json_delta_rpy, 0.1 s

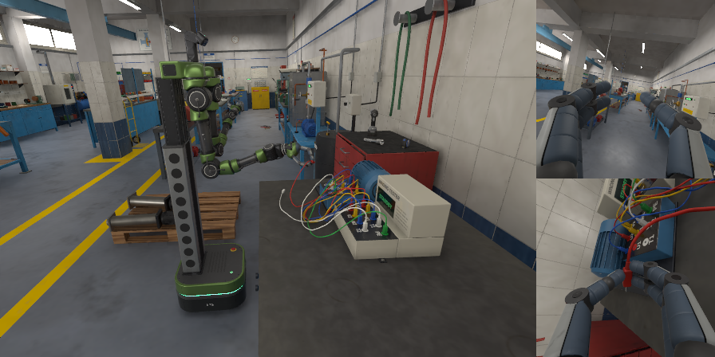R 636 -355 1106, 70 -63 -34, -57 -21 -79, 6, tips 0 -9 144, 12 13 146, -12 14 146. L 205 691 1328, -18 89 42, 98 15 11, 40, tips 0 29 146, 12 -28 147, -12 -28 146. Base. Camera 336 -1722 1531, 5 94 -35, 100 -7 -3

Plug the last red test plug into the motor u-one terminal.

{"right": {"position": {"x": 11.0, "y": -11.2, "z": -0.1}, "rotation": {"roll": -7.0, "pitch": 2.5, "yaw": 1.9}, "grip": 0.00}}
